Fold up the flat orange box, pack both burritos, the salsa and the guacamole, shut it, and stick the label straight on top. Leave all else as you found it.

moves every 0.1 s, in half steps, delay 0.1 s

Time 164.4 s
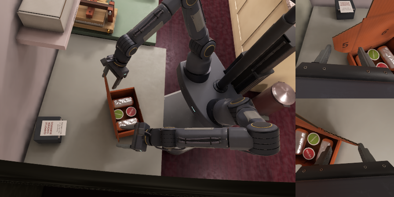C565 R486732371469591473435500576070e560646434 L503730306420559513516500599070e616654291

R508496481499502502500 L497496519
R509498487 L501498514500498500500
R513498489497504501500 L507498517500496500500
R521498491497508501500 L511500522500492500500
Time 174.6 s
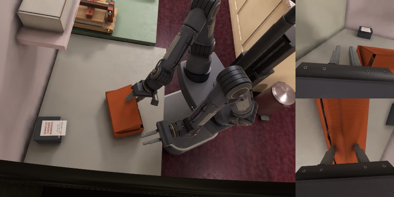C565 R517738352453587487415451478051e577639413 L529732303406514470469498595022e597648337

R507510504506500485500
R505506503505500478500
R505504503506500476500
R505506503506500476500
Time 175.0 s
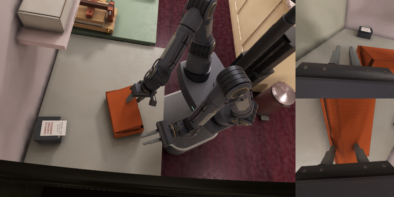C565 R518738353463592489411462476049e574640414 L529732303406514470469498595022e597648337

R505508503507500474500
R505508503507500474500
R505508503507500474500
R505510503508500473500
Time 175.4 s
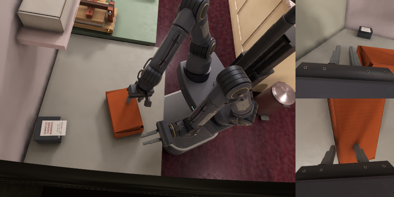C565 R519740353480598494406479475049e568643414 L529732303406514470469498595022e597648337

R504514502509500466500
R504518502511500463500
R502520501509500471500
R502518501505500482500
